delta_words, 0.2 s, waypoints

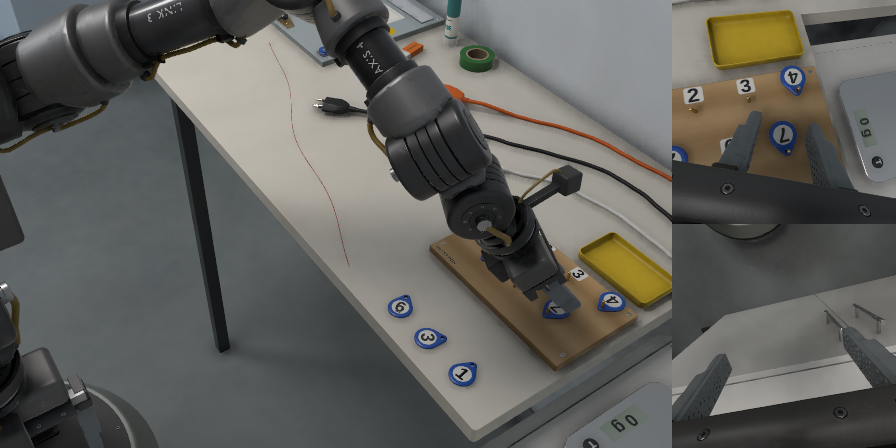R -280 637 354, 0 100 0, 84 0 54, 110. L 268 703 633, 61 79 9, 14 0 -99, 44. Camera 755, 0 69 73, 100 1 0

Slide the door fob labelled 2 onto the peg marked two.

R right 0 L left 16 up 5 away 27 tipaway 0
